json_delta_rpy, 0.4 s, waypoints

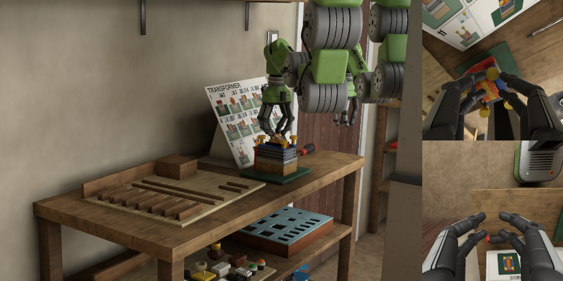R 332 -504 135, 0 0 -100, 0 100 0, 22, tips 18 -19 147, 18 19 147, -18 19 147, -18 -19 146. L 432 -182 139, 0 0 -100, -50 -87 0, 22, tips 18 19 147, 18 -19 147, -18 -19 146, -18 19 146. Base. Camera -513 1476 536, 57 -79 -22, -81 -59 2

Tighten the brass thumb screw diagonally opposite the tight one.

{"right": {"position": {"x": 0.1, "y": -0.1, "z": -0.1}, "thumb": {"thumb_x": 0.0, "thumb_y": -0.8, "thumb_z": -0.4}, "index": {"index_x": 0.0, "index_y": 0.4, "index_z": 0.1}, "middle": {"middle_x": 0.0, "middle_y": 0.2, "middle_z": -0.3}, "ring": {"ring_x": 0.0, "ring_y": -0.2, "ring_z": 0.6}}, "left": {"position": {"x": -0.4, "y": 0.7, "z": 0.3}, "rotation": {"roll": 0.1, "pitch": 0.1, "yaw": -0.4}, "grip": 0.11, "thumb": {"thumb_x": 0.0, "thumb_y": -5.0, "thumb_z": 0.0}, "index": {"index_x": 0.0, "index_y": 5.0, "index_z": 0.0}, "middle": {"middle_x": 0.0, "middle_y": 4.0, "middle_z": 0.0}, "ring": {"ring_x": 0.0, "ring_y": -4.0, "ring_z": 0.0}}, "base": {"forward": 0.0, "left": -0.2, "turn_left": 0.0}}
